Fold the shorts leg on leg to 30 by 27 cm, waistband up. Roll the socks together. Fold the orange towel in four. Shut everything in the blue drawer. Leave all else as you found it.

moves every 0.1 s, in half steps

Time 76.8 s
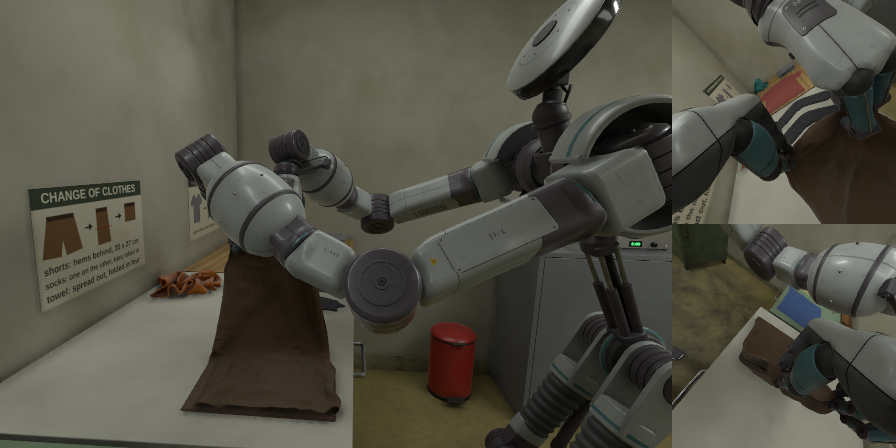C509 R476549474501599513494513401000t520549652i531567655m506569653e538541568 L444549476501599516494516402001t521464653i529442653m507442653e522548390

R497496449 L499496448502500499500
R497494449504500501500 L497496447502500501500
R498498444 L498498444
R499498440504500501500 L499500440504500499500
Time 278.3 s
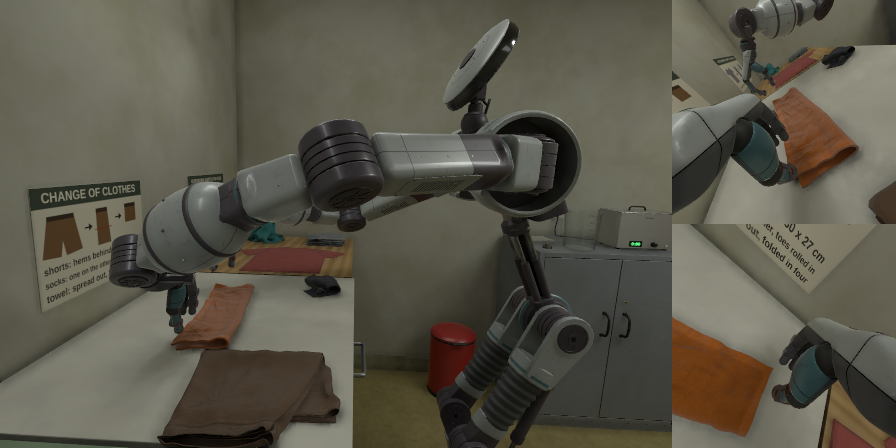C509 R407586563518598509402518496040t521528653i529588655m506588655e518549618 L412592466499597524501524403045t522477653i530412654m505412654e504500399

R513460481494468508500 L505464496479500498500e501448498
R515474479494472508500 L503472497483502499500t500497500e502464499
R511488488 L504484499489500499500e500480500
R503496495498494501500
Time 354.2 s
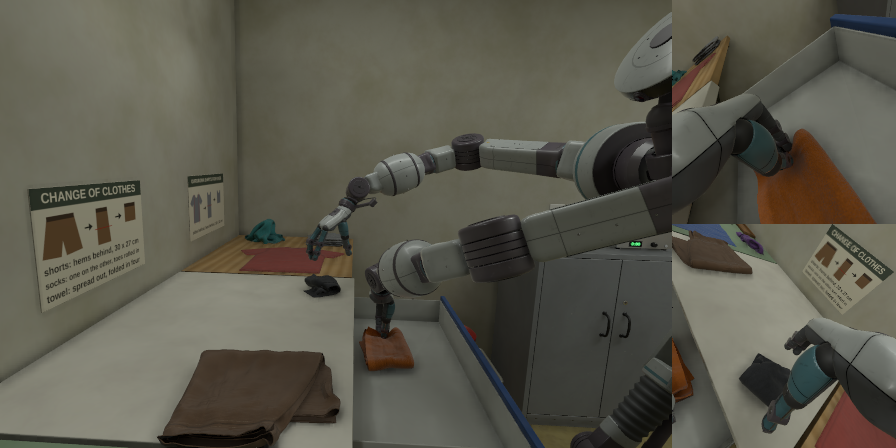C509 R501579572500600500415500448119t521486652i530630654m506630654e627486606 L546637545500600496494496400002t521458654i530436655m506437655e579537425

Lt502477493i499515494m501505497
Lt504464486i498521490m501510494
Lt505460483i498522489m501511494
hold
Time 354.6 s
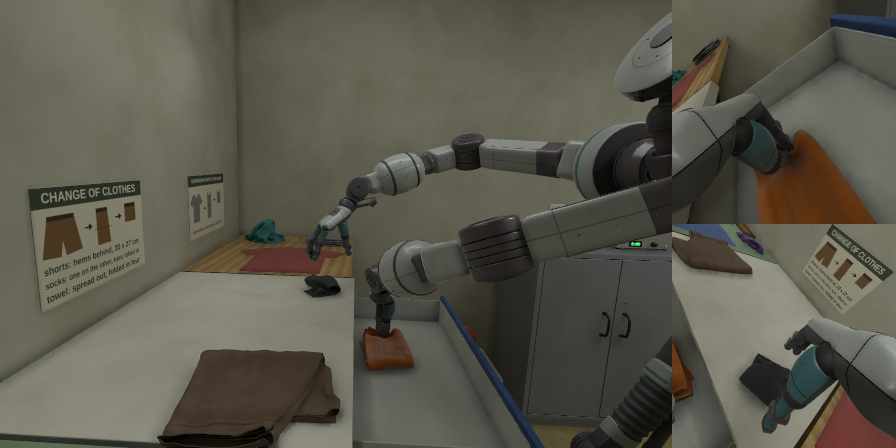C509 R501579572500600500415500448119t521486652i530630654m506630654e627486606 L546638544500600496494496400000t521455653i531438655m506438654e579537425

Lm501511494
Li497523488
Li497524488
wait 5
L501506502
hold
hold
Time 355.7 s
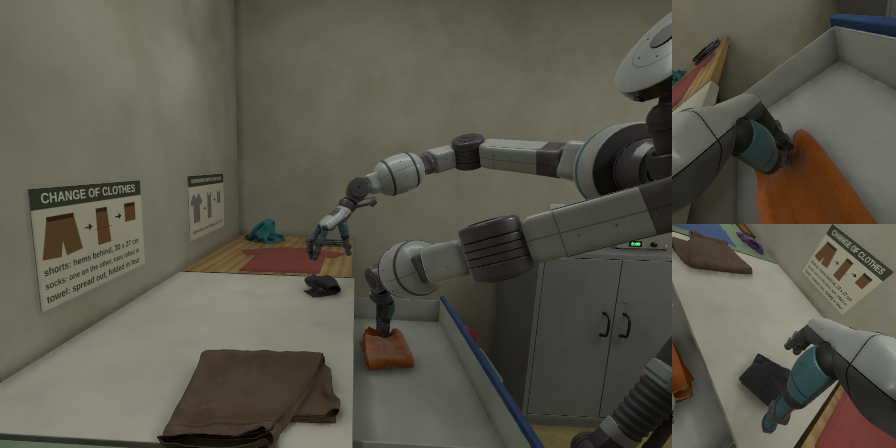C509 R501579572500600500415500448119t521486652i530630654m506630654e627486606 L546638545500600496494496400000t521455653i531438655m507438654e579538425

hold
L502506499
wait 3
L500486494
L500470485500502500500
L497456476
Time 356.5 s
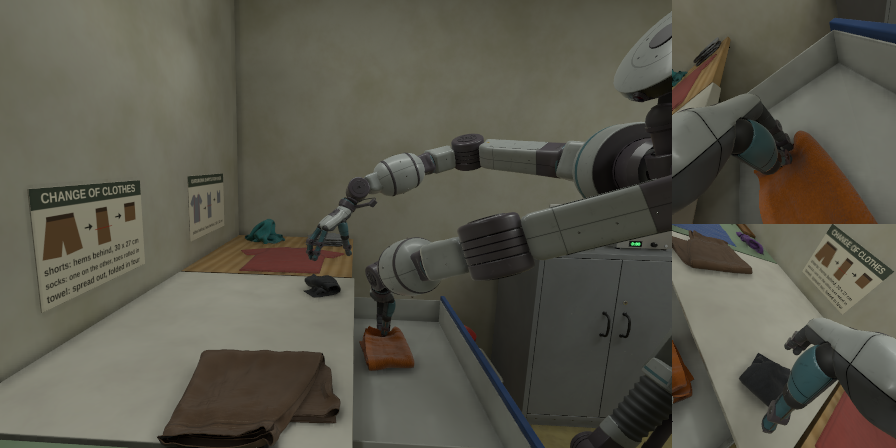C509 R501580572500600500415500448119t521486652i530630654m506630654e627486606 L546636544500600496494496400000t521454653i531438655m507438654e578535423

L497452468
L495442456502500499500
L496436443
L493428429504500499500
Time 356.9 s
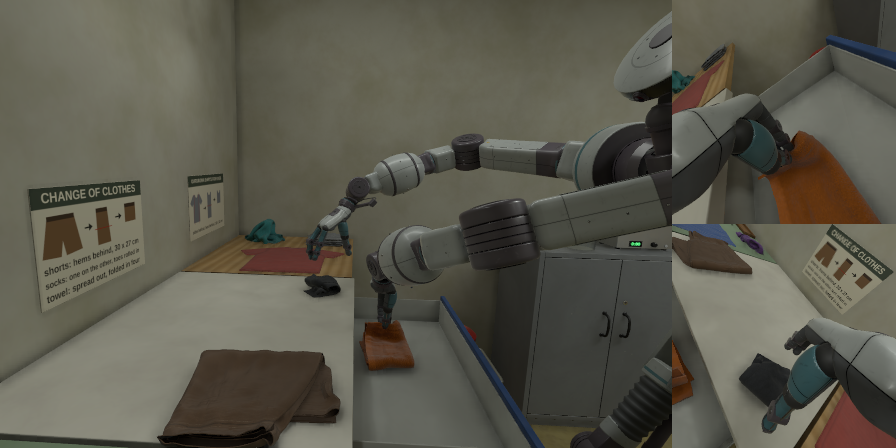C509 R501579572500600500415500448119t521486652i530630654m506630654e627486606 L546624535499600497494497400000t521454653i531438655m507438654e574527411

L493426421
L495430414503500497500
L495438414
L495450414501500498500
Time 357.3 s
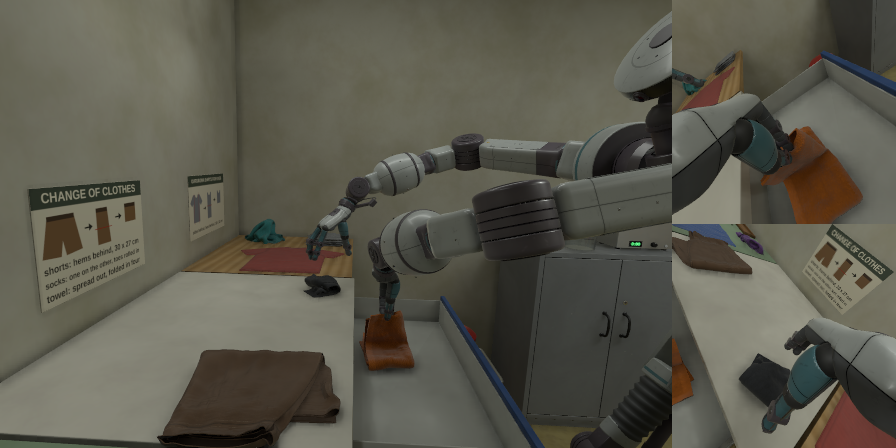C509 R501579572500600500415500448119t521486652i530630654m506630654e627486606 L544610519499600500494500400000t521454653i531438655m507438654e573519392

L494458416
L493464412
L492466411
L493470414
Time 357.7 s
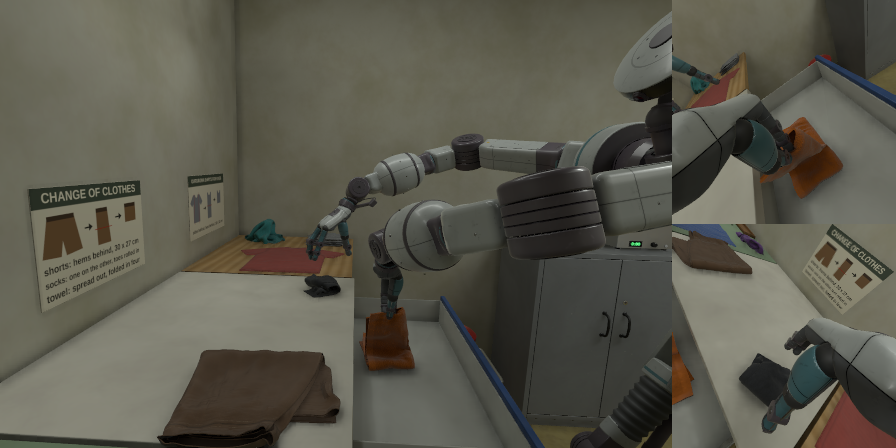C509 R501579572500600500415500448119t521486652i530630654m506630654e627486606 L543602501500600500494500400000t521454653i531438655m507438654e575514375

L497476426e517480437
L496482445
L497488463
L498498486496500499500
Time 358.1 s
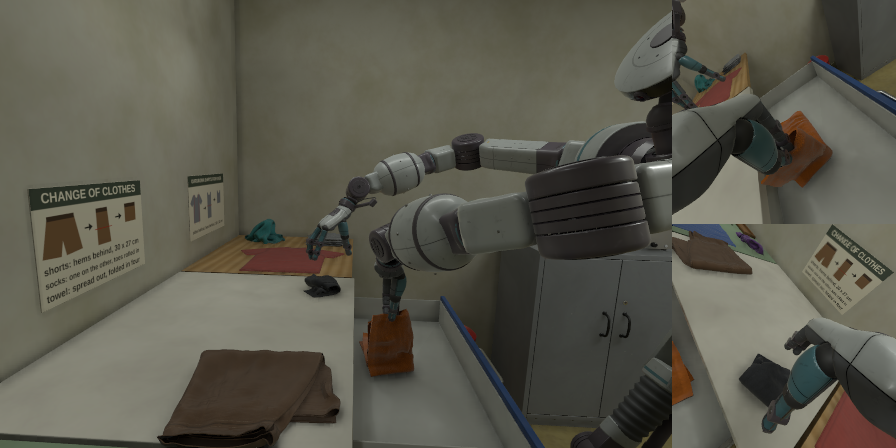C509 R501579572500600500415500448119t521486652i530630654m506630654e627486606 L543598489500600500494500400000t521454653i531438655m507438654e578511364

L499504502494500500500
L500508515492500500500
L502514522490500501500
L504518534490500501500
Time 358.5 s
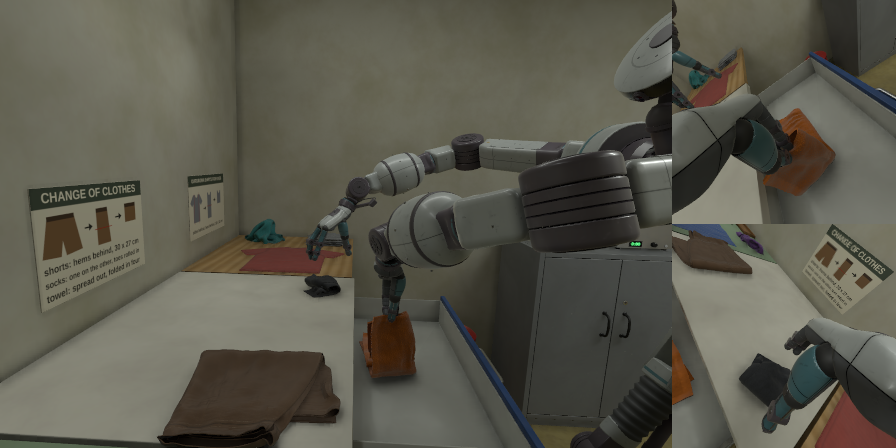C509 R501579572500600500415500448119t521486652i530630654m506630654e627486606 L543599491500600495494495400000t521454653i531438655m507438654e577509368

L502524543492500500500
L502528556492500500500
L503534566492500500500
L508542581492500502500
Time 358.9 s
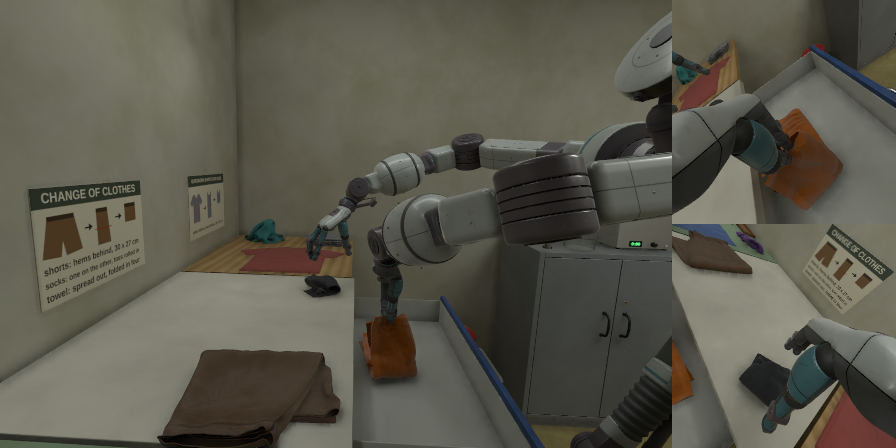C509 R501579572500600500415500448119t521486652i530630654m506630654e627486606 L543605501500599489494489401000t521454653i531438655m507438654e574510381

L507544586492500502500
L506530561
L502510527
hold
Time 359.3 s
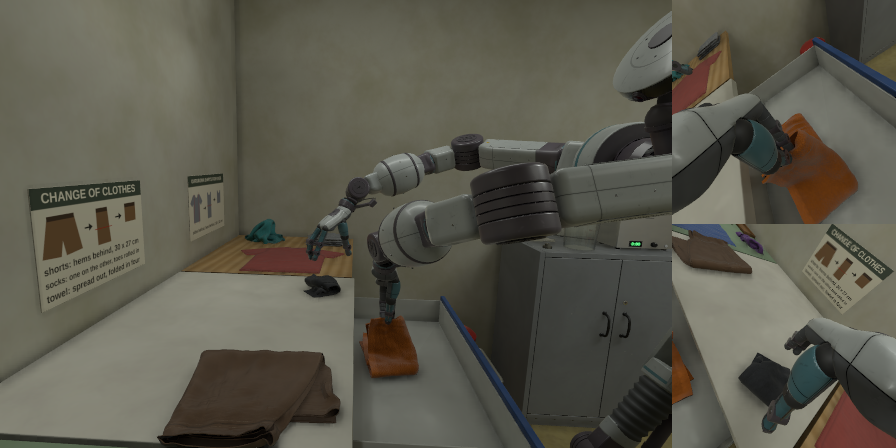C509 R501580572500600500415500448119t521486652i530630654m506630654e627486606 L544611513500599485494485401000t521454653i531438655m507438654e572513395

hold
hold
hold
hold
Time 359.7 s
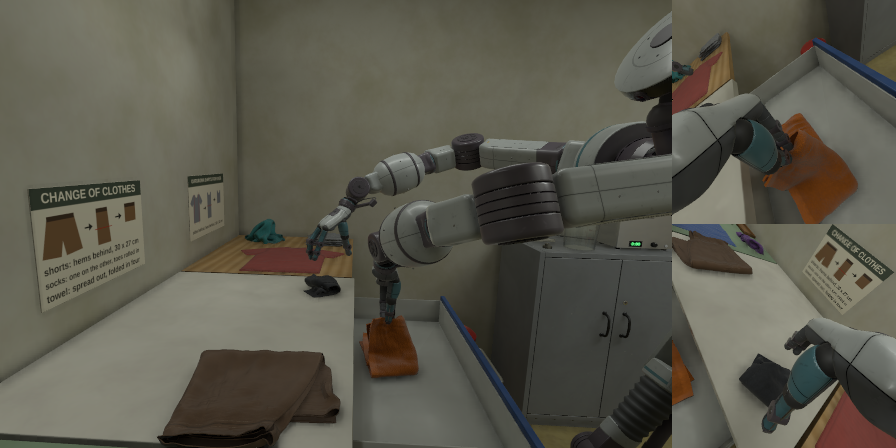C509 R501579572500600500415500448119t521486652i530630654m506630654e627486606 L544611513499599486494486401000t521454653i531438655m507438654e572513395

L499500502
hold
L500500500
hold
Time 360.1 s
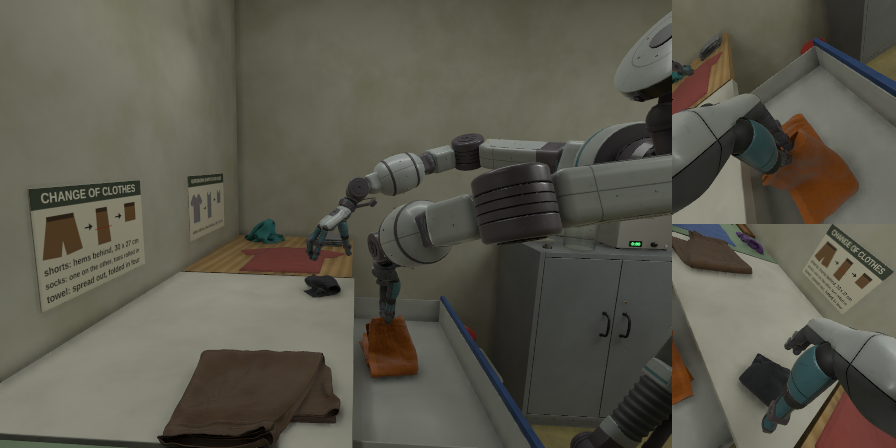C509 R501579572500600500415500448119t521486652i530630654m506630654e627486606 L544611513499599486494486401000t521454653i531438655m507438654e572513395

hold
hold
hold
L501524533498500501500
L505546565494500500500
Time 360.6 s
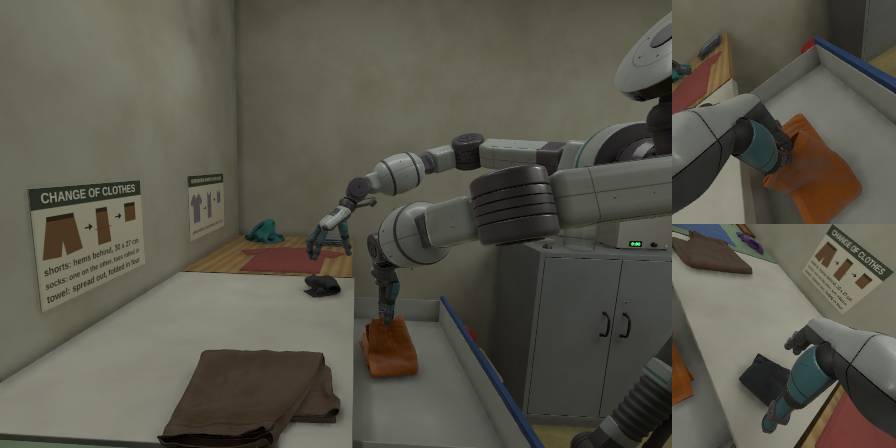C509 R501579572500600500415500448119t521486652i530630654m506630654e627486606 L544612515499599486494486401000t521454653i531438655m507438654e572514397

L508560581492502500500e503530601
L503552572492500502500
L503544560494500502500
L504536549496500501500
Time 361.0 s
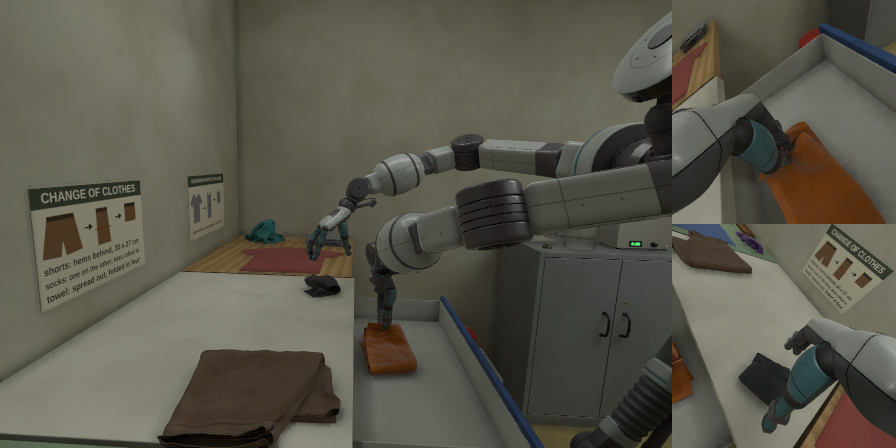C509 R501579572500600500415500448119t521486652i530630654m506630654e627486606 L545624530499598480493480402000t521454653i531438655m507438654e573520416

L504532543
L502530541498500501500e516534547
L503528537496500501500e518544540
L501526531e519546534
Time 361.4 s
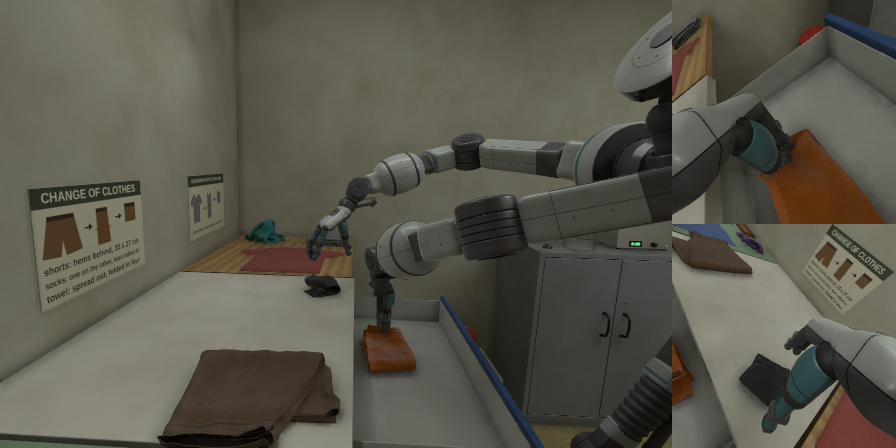C509 R501579572500600500415500448119t521486652i530630654m506630654e627486606 L545630538499597478493478403000t521454653i531438655m507438654e576528426

L501520523497500503500e516538526
L501514516496500501500e513528521
Le506514513
hold
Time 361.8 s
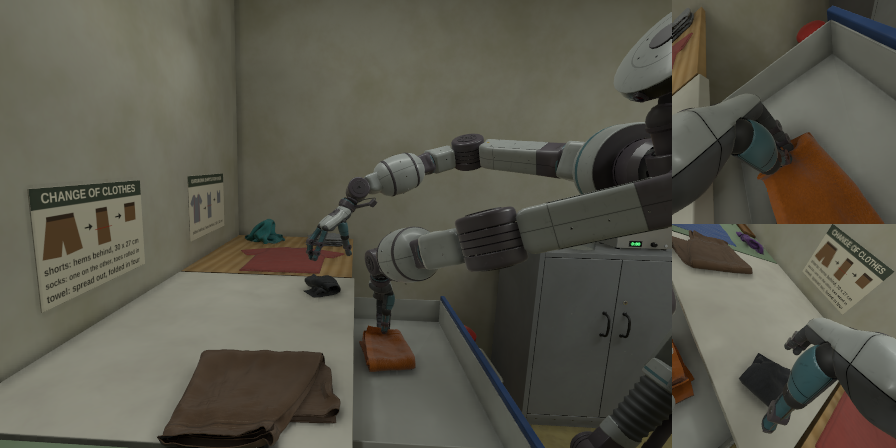C509 R501580572500600500415500448119t521486652i530630654m506630654e627486606 L546632541499597476493476403000t521454653i531438655m507438654e579534430

L498498501501500502500
hold
hold
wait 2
L499500498
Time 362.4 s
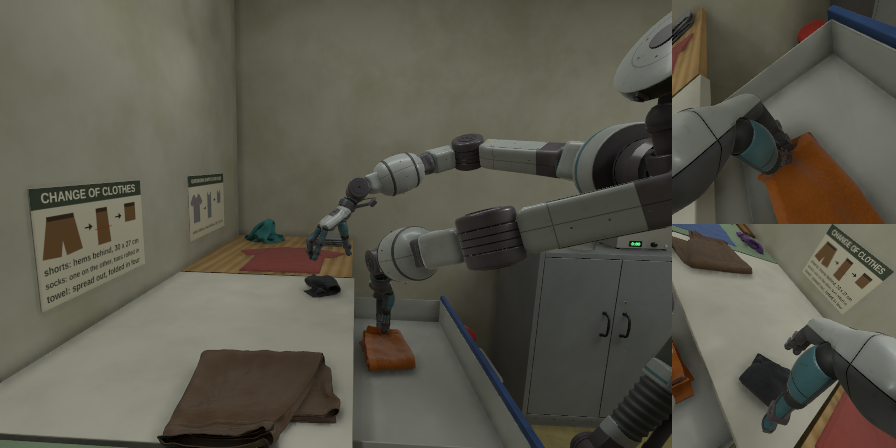C509 R501579572500600500415500448119t521486652i530630654m506630654e627486606 L546632541498597476493476403000t521454653i531438655m507438654e579534430

hold
hold
hold
Lt505464484i497523488e503508497
L498500501502500499500t504475490i498513494m499503497
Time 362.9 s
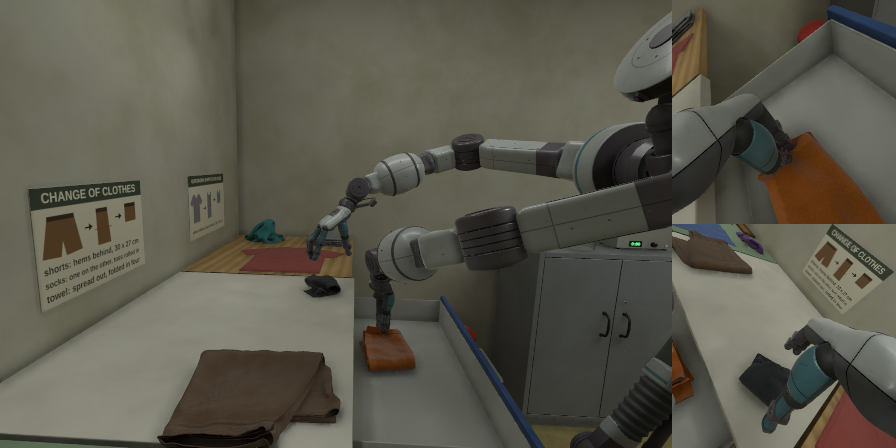C509 R501579572500600500415500448119t521486652i530630654m506630654e627486606 L545632541498597476493476403000t521454653i531438655m507438654e579534430

L499500502504500499500t502498498i499490501m499488500e507520488
L499500502506500500500t501514500i499478500m499482501e506524486
L501502504506500500500t501518501i499477500m500483500e506528486
L499500502506500500500t500518501i500482499m500484500e507522488
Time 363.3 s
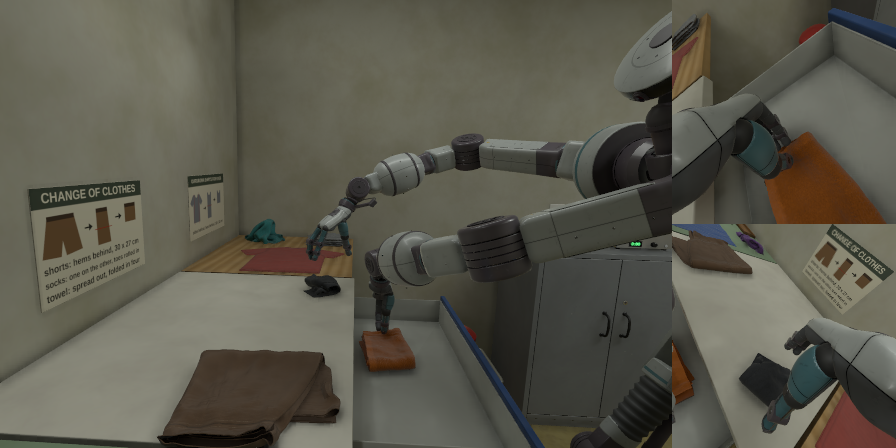C509 R501579572500600500415500448119t521486652i530630654m506630654e627486606 L545632541499598480494480402023t521463653i530420655m506421654e580538428

Lt500508500i500493499m500492500e507522489
L499500502504498501500t500502500i500499500
Lt500499500
hold
